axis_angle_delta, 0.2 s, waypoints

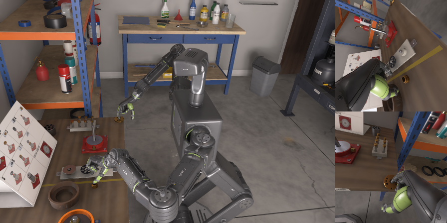R 324 -385 21, 3 39 -92, 93 -36 -12, 46, tips 15 5 125, 15 89 126, 6 44 75, -10 40 67, -22 39 60. L 487 128 64, 51 14 -85, -25 97 0, 24, tips 15 -20 124, 15 -74 126, 7 -43 74, -10 -40 66, -21 -39 59. Base. Camera 370 1039 992, -18 -82 -54, -98 17 6

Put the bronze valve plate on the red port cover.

right position: -0.3 -0.4 0.0; rotation: 0.00 0.02 -1.00 2.6; gripper: 4.7; thumb: 0.0 -0.1 0.0; index: 0.0 0.0 0.0; middle: 0.1 0.0 0.0; ring: 0.0 -0.1 -0.1; little: 0.1 0.0 -0.1
left position: 0.0 0.0 0.0; gripper: 2.4; thumb: 0.0 0.0 0.0; index: 0.0 0.0 0.0; middle: 0.0 0.0 0.0; ring: 0.0 0.0 0.0; little: 0.0 0.0 0.0
base: 0.0 0.0 0.0
